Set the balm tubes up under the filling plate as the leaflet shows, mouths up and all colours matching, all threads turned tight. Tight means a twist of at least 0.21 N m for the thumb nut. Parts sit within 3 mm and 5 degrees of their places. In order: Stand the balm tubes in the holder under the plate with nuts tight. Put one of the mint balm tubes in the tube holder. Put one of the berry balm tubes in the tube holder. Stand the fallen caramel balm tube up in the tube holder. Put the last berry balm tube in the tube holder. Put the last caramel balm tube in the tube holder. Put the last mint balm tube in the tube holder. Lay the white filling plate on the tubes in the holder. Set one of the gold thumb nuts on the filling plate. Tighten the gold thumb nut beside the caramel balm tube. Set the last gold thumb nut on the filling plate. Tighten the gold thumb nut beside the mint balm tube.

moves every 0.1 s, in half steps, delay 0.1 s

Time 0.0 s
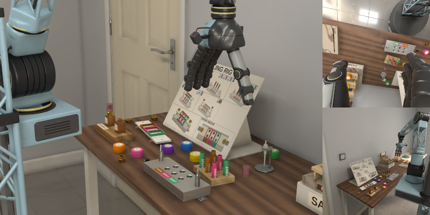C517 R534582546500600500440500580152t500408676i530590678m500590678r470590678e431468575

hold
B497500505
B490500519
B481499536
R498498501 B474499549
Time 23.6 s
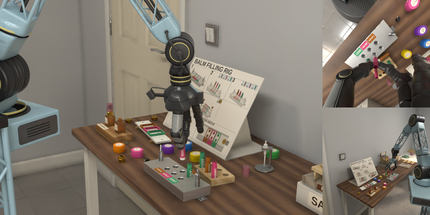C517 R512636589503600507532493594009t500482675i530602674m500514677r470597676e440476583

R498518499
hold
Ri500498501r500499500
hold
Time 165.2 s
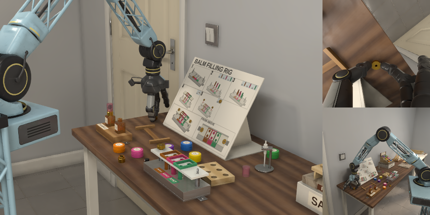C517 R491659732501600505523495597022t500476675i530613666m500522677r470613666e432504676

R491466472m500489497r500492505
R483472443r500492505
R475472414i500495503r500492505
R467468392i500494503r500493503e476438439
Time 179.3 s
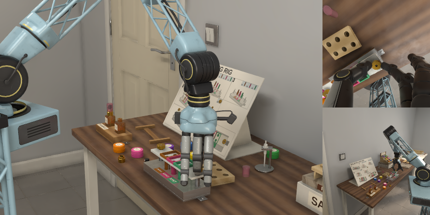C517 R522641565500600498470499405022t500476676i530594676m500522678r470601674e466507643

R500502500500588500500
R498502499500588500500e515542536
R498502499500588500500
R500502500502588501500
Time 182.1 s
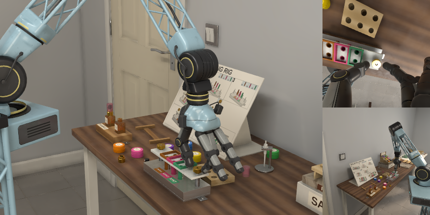C517 R522640564501600499573498431035t500470676i530625657m500528678r470621661e460493626

R499498498500404500500r500504496
R500500500500404500500
R500500500500404500500e490482455
R498498499500404500500
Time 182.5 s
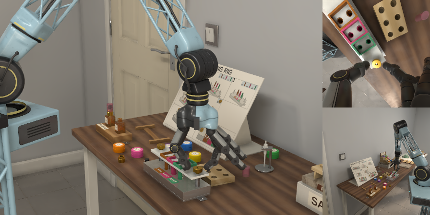C517 R522640564502600500600498498035t500470676i530625657m500528678r470621660e457488614

R500500500498402499500
R501500498500400500500r500505496
R501502498500406500500
R501504498500416500500t500501500r500503497
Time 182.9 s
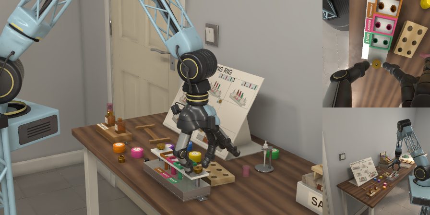C517 R522640564501600501568499573035t500470676i530625657m500528678r470623658e454484601

R500506500500434500500t500504500m500496500
R500508500500456500500t500505500m500495500
R500506500500478500500t500505500m500495500e503502497
Rt500505500m500495500
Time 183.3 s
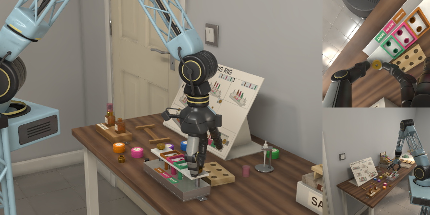C517 R522641564501600501531499595028t500473676i530625657m500525678r470625657e454484596

R499500502500500500500t500505500m500501500
Rt500502499i500499501m500496499r500498501
Rt500505498i500493506m500490497r500493506
R500500500500510500500t500507497m500485495r500493506
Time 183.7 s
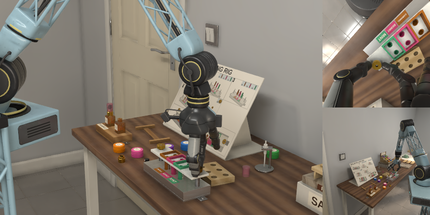C517 R522642564501600501530499595024t500476676i530624657m500524678r470623658e454484597

R500500500500528500500i500492506m500487495r500492506
R500498500500552500500t500508497i500492506m500486495r500492506
R498498499500572500500i500492506r500492506
R498498499500586500500i500492505m500487496r500492505
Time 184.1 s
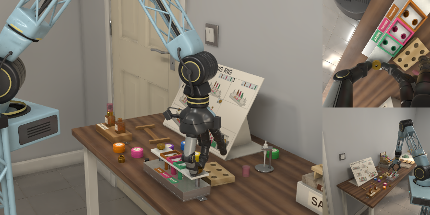C517 R522642564501600501562499579022t500477675i530613666m500522678r470612666e455485601

R500498500500596500500i500492505r500492505
R500498500500600500500i500492505r500492505e511514553
R500500500500600500500i500492505r500492505
R500498500500598500500i500492504r500491504
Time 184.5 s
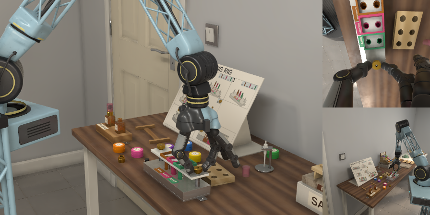C517 R522642564501600500597499526022t500477675i530604672m500522678r470604672e457487609

R500498500500596500500e511520555
R500500500500596500500i500496502r500495502
R500500500500596500500i500497501
R500498500500594500500e511528553
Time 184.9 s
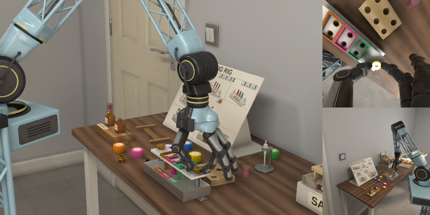C517 R522642565501600499584499446022t500477675i530596676m500522678r470595676e460492623

R500498500500594500500
R500500500500596500500
R500500500500594500500e513534554
R500498500500592500500
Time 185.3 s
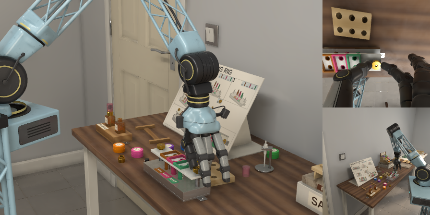C517 R522642565501600499537499407022t500477675i530595676m500522678r470595676e462497631

R500498500500592500500
R500500500501592498500e513540548
R500500500500590500500
R500500500500590500500
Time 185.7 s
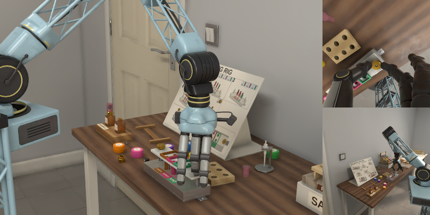C517 R522642565500600498461499408022t500476675i530595676m500522678r470595676e466508644

R500500500500590500500
R500498500500588500500e513540535
R500500500500586500500
R500500500500586500500e512540531
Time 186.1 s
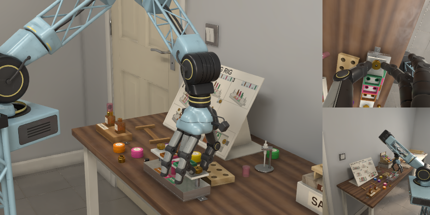C517 R522642564499600499416498445022t500477675i530595676m500522678r470595676e468514650

R500498500501582498500
R500500500501574498500e508532521
R500498500502552501500t500504499m500493498
R500498500502522501500t500499500m500499500
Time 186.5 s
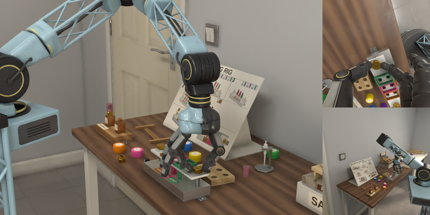C517 R522642564499600499400499501022t500477675i530595676m500522678r470595676e471522656

Rm500501500
R499498502500496500500t500499500
R499496502500484500500t500499500m500501500
R498494499500468500500t500499500
